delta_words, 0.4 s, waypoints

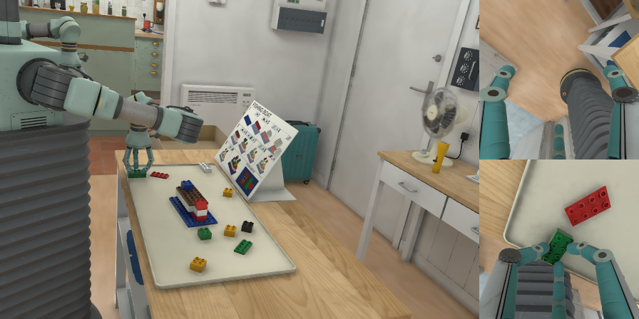R -303 609 1419, 0 100 0, 36 0 -93, 32, tips 0 -26 147, 20 11 147, -20 11 147. L -668 419 1757, 0 100 0, 100 0 7, 142, tips 0 82 147, 71 -41 147, -71 -41 147. Base. Camera 648, 4 35 94, 99 -12 0

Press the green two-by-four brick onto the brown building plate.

R down 2 tipaway 0 close 11t500507500i496498500m505498500 L right 0 tipaway 0 B500500500
